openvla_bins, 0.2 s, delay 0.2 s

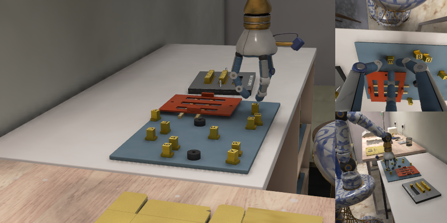R 202 -44 1207, 3 95 30, -73 23 -64, 26, tips 0 -21 146, 18 10 147, -18 11 147. Base. Camera 395, -3 -95 -31

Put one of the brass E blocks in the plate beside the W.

128 128 127 128 128 128 46 128 128 128 128 128 128 128 128 128 128 128 128
